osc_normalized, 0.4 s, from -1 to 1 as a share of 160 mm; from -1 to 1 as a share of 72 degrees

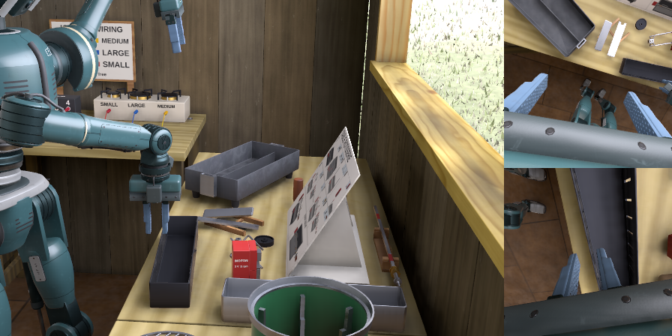R 470 -28 109, 0 0 -100, 90 43 0, 26. L 338 318 475, 13 11 -99, 40 -91 -5, 110. Base. Camera 1200 -1216 705, -37 88 -31, 92 39 2

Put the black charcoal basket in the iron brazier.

[-0.027, 0.054, -0.244, 0.000, 0.000, 0.000, 0.53, 0.000, 0.000, 0.000, 0.000, 0.000, 0.000, -1.00, 0.000, 0.000, 0.000]
